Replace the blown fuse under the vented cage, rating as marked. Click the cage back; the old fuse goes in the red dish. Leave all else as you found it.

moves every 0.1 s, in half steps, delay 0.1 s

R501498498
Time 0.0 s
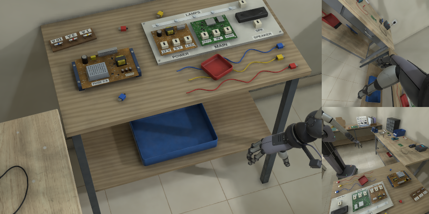C552 R564803433500600500401500511081t513490603i518589604m503590605r489590602e636703439

R501500496
R501506487500498500500
R499518473501494498500e486514510
R498530455501492498500e476524519
R497540435503490497500e466538526
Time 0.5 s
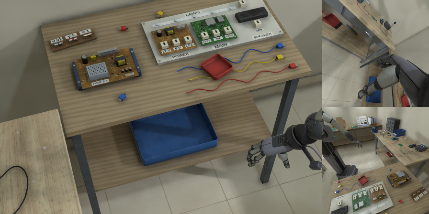C552 R564804430501600500400501509081t513490603i518589604m503590605r489590602e634705441

R496544416501488498500e459550534
R493544405500488500500e453562540
R491538399499490502500e450574545
R486524400495494505500e451586550
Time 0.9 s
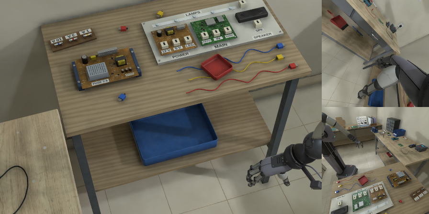C552 R563812417502600501400502503081t513490603i518589604m503590605r489590602e627715446

R481510412494502508500e457596555
R474494433492512510500e464604559
R467480461492522510500e472608559
R461472494492530510500e483608560
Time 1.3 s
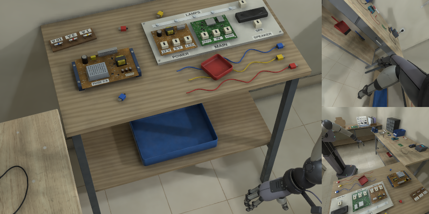C552 R559814402498600498400498504081t513490603i518589604m503590605r489590602e620731455

R460470527496540507500e493608558
R462474560497546503500e500606554
R468480587499552498500e510596551
R477486606501552496500e514586546
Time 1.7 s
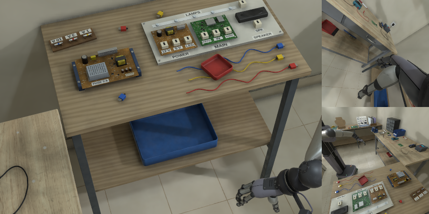C552 R552809407494600496404495527081t513490603i518589604m503590605r489590602e620749465

R488494611502550493500
R497500606504546491500
R504502592504538491500
R507502571502530493500
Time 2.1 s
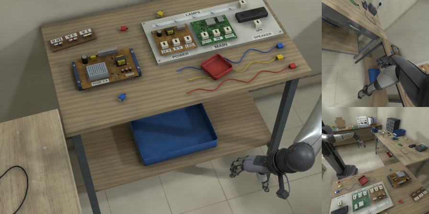C552 R550808426497600499415498553081t513490603i518589604m503590605r489590602e622755470

R506500546503520495500
R504500522
Re508562506
hold
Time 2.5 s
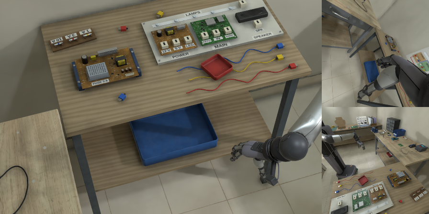C552 R550809434500600500422500562081t513490603i518589604m503590605r489590602e623755472

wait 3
R503496497
R503496495
hold
hold
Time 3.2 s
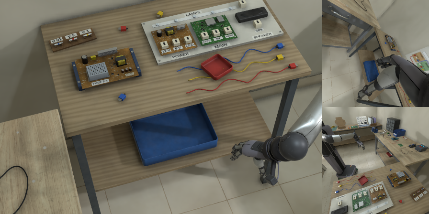C552 R551808433500600500422500562081t513490603i518589604m503590605r489590602e623755472

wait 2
B503501498
B509502495
B516503492
B523505489
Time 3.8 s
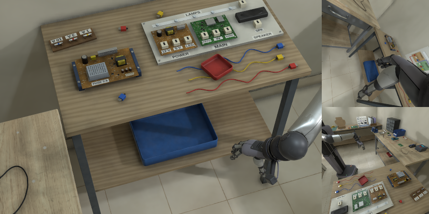C552 R549808435500600500422500563081t513490603i518589604m503590605r489590602e621754472

B529506486
B535507483
B540508480
B546509477
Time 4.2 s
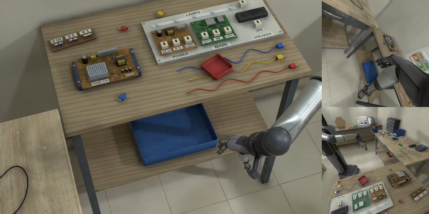C552 R538808440500600500425500566081t513490603i518589604m503590605r489590602e610754475

B551510475
B555511473
B559512471
B563512468
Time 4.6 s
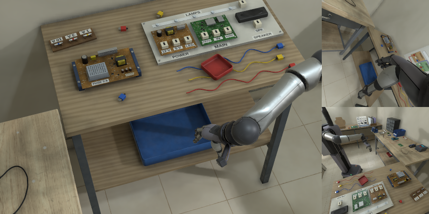C552 R519808450500600500431500572081t513490603i518589604m503590605r489590602e593755480

B566512467
B569513466
B571513465
B572513464
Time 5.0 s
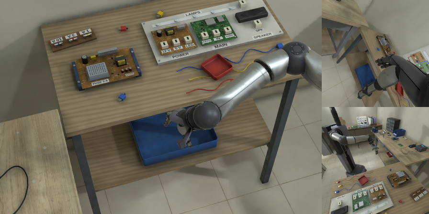C552 R496808466500600500438500579081t513490603i518589604m503590605r489590602e573755488

B572513464
B572514464
B572514464
R501498498 B571513465
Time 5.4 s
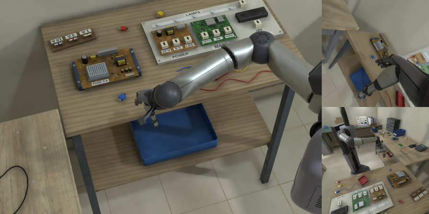C552 R474808486500600500447500585081t513490603i518589604m503590605r489590602e552755499

B569513466
B566512467
B563512468
B560511470
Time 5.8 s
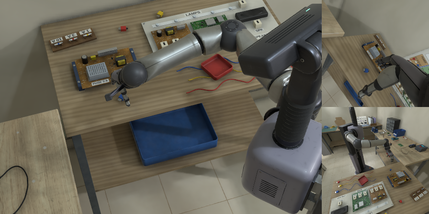C552 R454809506500600500456500590081t513490603i518589604m503590605r489590602e535754511

B556511472
B551510475
B546510477
B541508480
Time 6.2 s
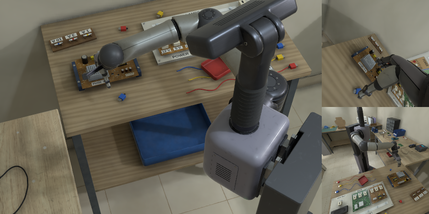C552 R441809524500600500463500593081t513490603i518589604m503590605r489590602e522754522

B536507482
B530506485
B523505488
B516503492
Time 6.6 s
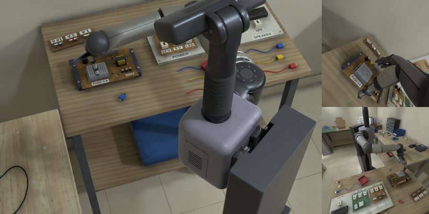C552 R433809536500600500468500595081t513490603i518589604m503590605r489590602e515754529

B510502495
hold
hold
hold
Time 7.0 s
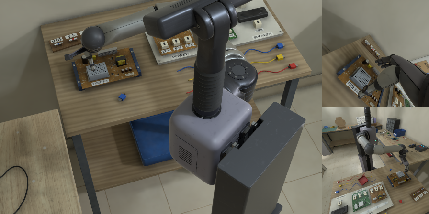C552 R431808539500600500469500595081t513490603i518589604m503590605r489590602e513754530

hold
hold
hold
Rr500498500
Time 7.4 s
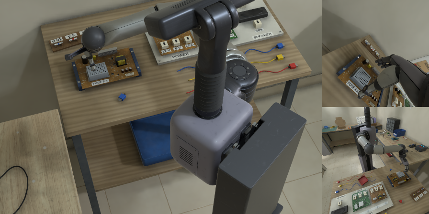C552 R431808539500600500469500595081t513490603i518589604m503590605r489590602e513754530

Ri501500500m501500500r500479500
Ri502500500r501453487
Rm502500500r502449465
Rr502466454
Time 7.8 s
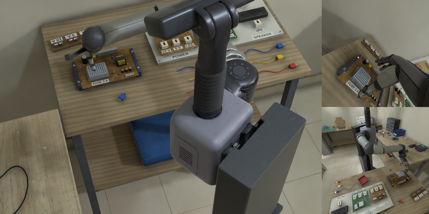C552 R431808538500600500469500595081t513490603i519589604m504590605r490556598e513754530

Rr501489468
Rr501498485
Rr500500495
R502502499t500505501i500492501m500495500
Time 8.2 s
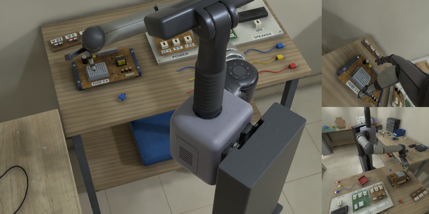C552 R431808538500600500469500595081t513489603i520589604m505590605r492534558e513754530

R507522512t500511501m500489500
R513544525500502500500t500508501
R515568533t500506500i500496500m500495500
R514580529t500505501i500497500m500498500
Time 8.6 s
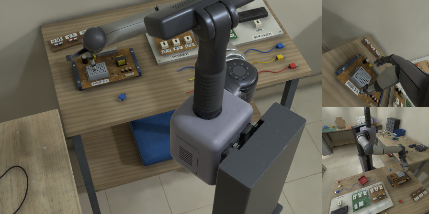C552 R433813541500600500470500595069t513498605i520581605m505580605r491534555e514757531

R509580518t500515501i500492501m500494500r500500498
R506572507t499500500i500499500m500499500r500499500
R502558499t500497499
R501544498r500500501
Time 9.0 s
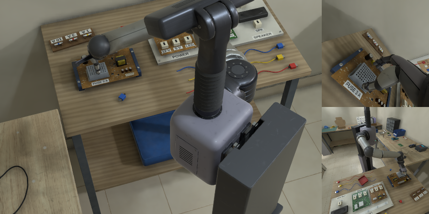C552 R434826545500600500470500595058t512506605i520576606m505577605r491534555e514762530

R499526498i500502500
hold
hold
hold
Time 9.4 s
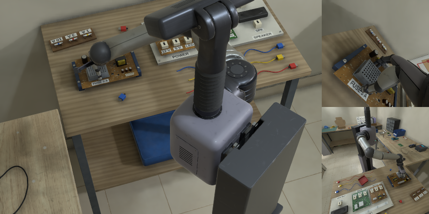C552 R434831545500600500470500595066t513500604i520579606m505578605r491534555e513763530

Rt500502500m500499500
Rt500506500i500496500m500495500
Rt500506500
Rt500506500m500495500
Rt500505500i500496500m500495500
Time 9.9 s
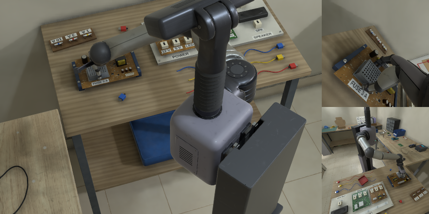C552 R434831545500600500470500595056t513506604i520575606m505574605r491534555e513763530

Rt500505500i500496500m500495500
Rt500505500m500495500
Rt500499500i500496500m500495500
Rt500499500i500496500m500495500
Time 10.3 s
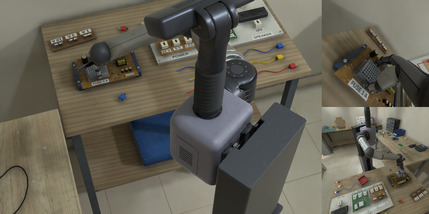C552 R434831545500600500470500595049t513508604i520571606m505569605r491534555e513763530

Ri500496500m500500499
Ri500496500m500501500
R501498496i500495500
Rt500502500i500500499
Rt501516499i500493499m500493499r500500499
Rt502529495i499487498m500486497r500500497
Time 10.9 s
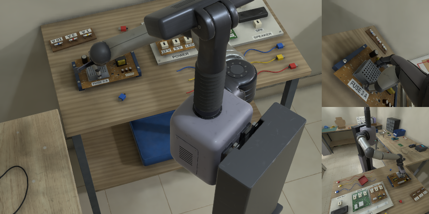C552 R434831545500600500470500595048t513507604i520568605m505569605r491534555e513763530

Rt503536491i499481497m499482495
hold
Rt503536489i498480495m499481494r500500498
Rr500500498
Rr500500498
hold
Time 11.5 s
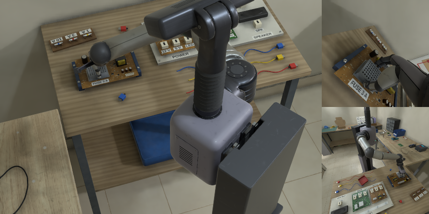C552 R434831545500600500470500595044t513510604i519567605m505567605r491534551e513763530

Ri499480496r500501498
hold
R499496498
R499488498r500501498
R499476498e507500502
R499458498e507488504
R499444488e507482504
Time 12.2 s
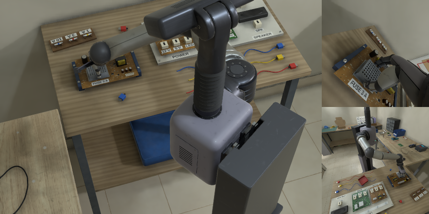C552 R434829545500600500470500595044t513510605i520566605m505567605r491536548e514763530

R492448456500502500500
R481458420
R472474387
R468490372
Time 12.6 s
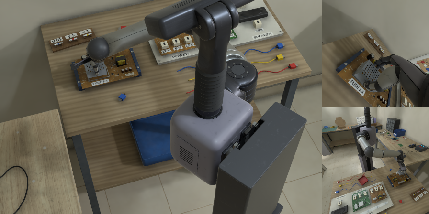C552 R432821537500600500471500596044t513510605i520566605m505566605r491536547e511760529

R471516375
R475542393e441530464
R483568428e459544470
R492580463
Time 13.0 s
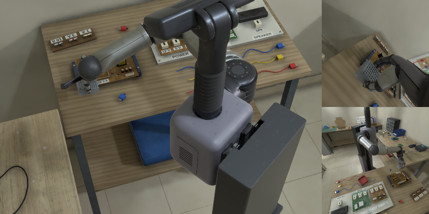C552 R427824518500600500471500596044t513510605i520566605m505566605r491536547e502763524

R498570486
R501550496
R499526498
R501512498
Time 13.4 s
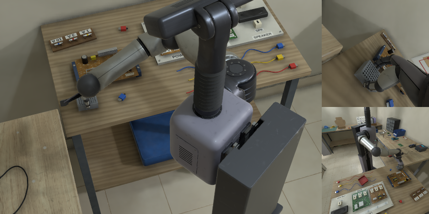C552 R427835515500600500471500596044t513510604i520566605m505566605r491536547e500768522

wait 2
Rt501527494i498486497m500488497
Rt500508500i499496500m500496500
Rt500499500i500501500m500501500
Rt500498500i500502500m500502500
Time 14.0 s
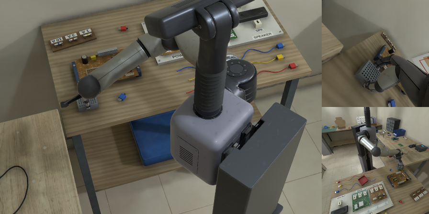C552 R427835515500600500471500596045t513509605i520566605m505567605r491536547e500768522

R501506498500500500500t500497500i500503500m500503500
Rt500496500i500504500m500504500
Rt500490499i500511500m500511500r500499504
Rt500493500i500508500m500508500
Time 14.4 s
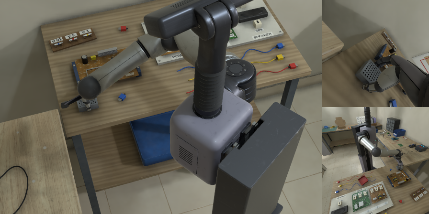C552 R427837515500600500471500596053t513505605i520571605m505571605r491536547e500769522

Rt500497500r500499505
Rr500499504
R500492500t500502500r500499504
R500466500
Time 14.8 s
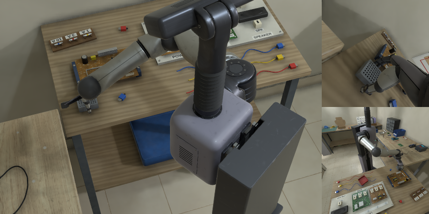C552 R427837515500600500471500596065t512500604i520578605m505577605r491534553e500768522

R503442510
R510430539
R520434567
R523448577e548476531
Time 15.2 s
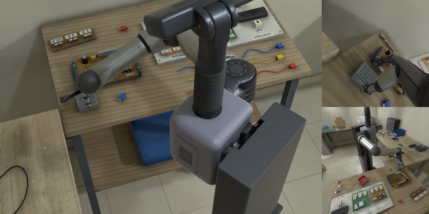C552 R427828519500600500471500596064t512501604i520578605m505577605r491534555e503763525

R521464569
R511480542
hold
hold
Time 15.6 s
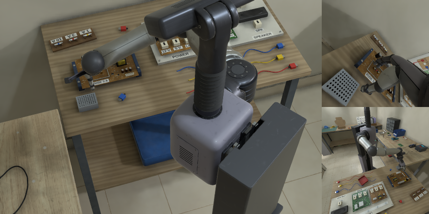C552 R430822529500600500471500596064t512501604i520578605m505577605r491534555e509761528

hold
hold
hold
Rt500499500i499502500m500494499
Rt500495500i496506500m499476491
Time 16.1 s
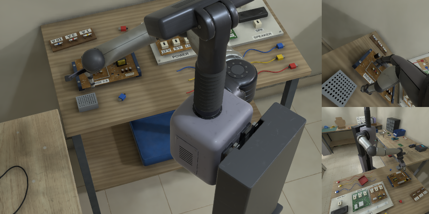C552 R430822530500600500471500596064t512501604i520578605m505576605r491534555e509761528

Rt500491499i494509499m499465476
Rt500490499i494509498m500467464
Rm500481470
Rm500493482
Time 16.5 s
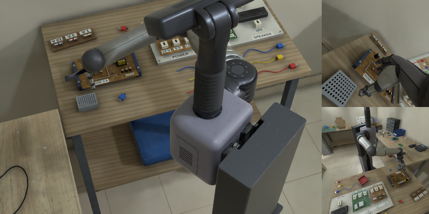C552 R430822530500600500471500596060t512490603i514588604m504538571r491534555e509761528

Rm501498494
Rm501500495
hold
hold
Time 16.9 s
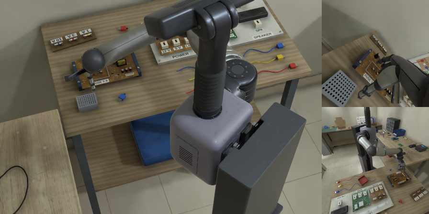C552 R430822530500600500471500596061t512489603i513589604m505537563r491534555e509761528

hold
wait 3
R505500509t500505501i499493500
R507500519t500510499i499484493
R510500528t500512495i500483488
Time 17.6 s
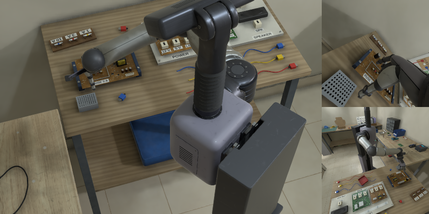C552 R431822531500600500471500596052t512494604i512581603m505537562r491534555e509761528

R510500530t500513488i501487488
R510502530t500511488i501491493
R508502529t501512491i501490498
R508502529t501511496i501488500
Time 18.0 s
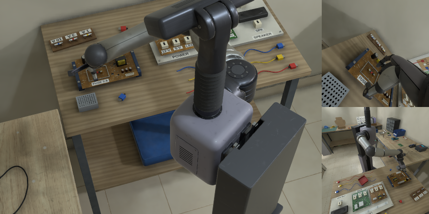C552 R432823536500600500471500596028t513510592i513565592m505537562r491534555e512761529

R508502529t501510498i501489500
R510502528t501511499i500495500
R509504527i500497500
R508508523
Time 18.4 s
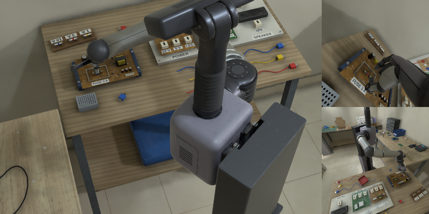C552 R434824541500600500471500596011t514522590i514555592m505537562r491534555e514761530

R507512519t500498500i501496499
R504516514t500501498i502491496m500500498r500500499
R502516508t500501500i500499500m499500500r500500501
R501516504t501507498i501495498m500500499r500500499
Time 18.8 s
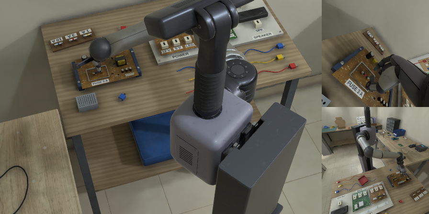C552 R435826545500600500471500596006t514524589i516549590m505537561r491534555e515762531

R502516499t501501501i499505502m500500501r500500501
R501516498t500500501m500500501
R501516498
R499514498
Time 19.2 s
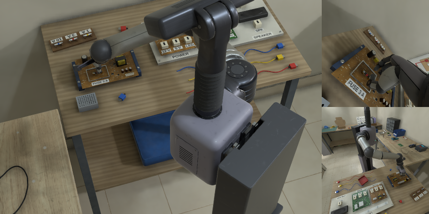C552 R435829545500600500471500596007t515525590i515553591m505537562r491534556e514763530

R499514498
R499516498
R499518498
R499522498
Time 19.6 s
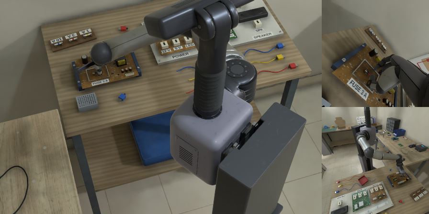C552 R435832545500600500471500596007t514525591i515554592m505537562r491534556e514764530

R501524498
R501520498
hold
hold
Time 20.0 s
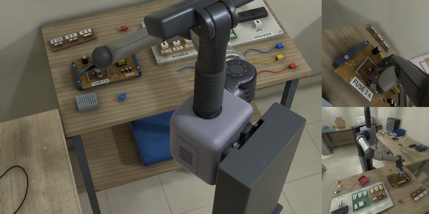C552 R435836545500600500471500596007t514525591i515554592m505537562r491534556e513766530

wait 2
Rt500506500i500495500
hold
Rt500505500i500495500
Rt500498500i500495500
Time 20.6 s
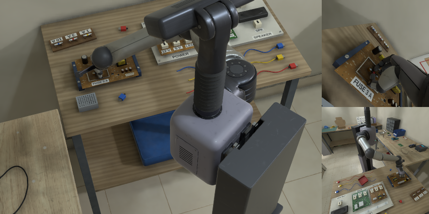C552 R435836545500600500471500596001t514529591i515550592m505537562r491534556e513766530

Ri500495500
R499498498i500495500
Rt500500499i500499499e500504500
Rt501504498i501497498m500500499r500500499
